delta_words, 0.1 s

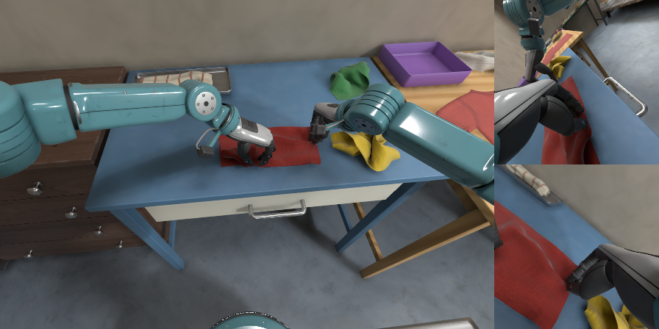R 180 462 424, -10 99 3, -9 -4 99, 0, tips 14 34 124, 21 47 124, 4 46 125. L 22 466 346, 3 100 1, -99 4 -16, 13, tips 15 -33 124, 21 -60 126, 4 -61 125. Base. Head -6 54. Camera 1262, 0 81 58, 100 0 0

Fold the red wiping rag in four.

R right 0 open 1t503515495i499491497m500497498 L left 3 up 1 open 25t500514499i500488500m500488500 B500500500
